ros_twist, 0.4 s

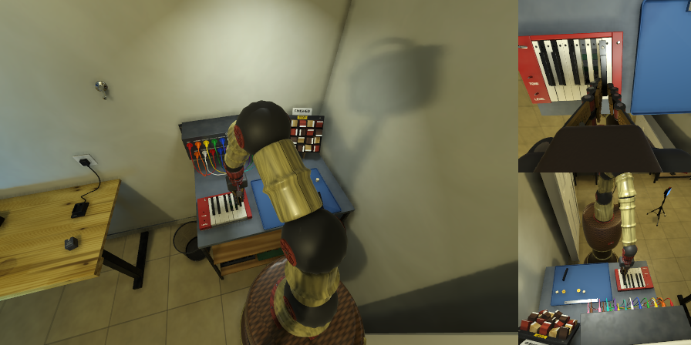R 544 -64 113, -1 -1 -100, -31 -95 1, 10. Base. Camera 43 148 963, 54 -36 -76, -55 -84 0

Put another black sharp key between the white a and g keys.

twist: {linear: {x: 0.046, y: 0.086, z: -0.059}, angular: {x: 0.00, y: 0.00, z: 0.00}}
gripper: {position: 0.008}
cmd_vel: {linear: {x: 0.000, y: 0.000}, angular: {z: 0.000}}
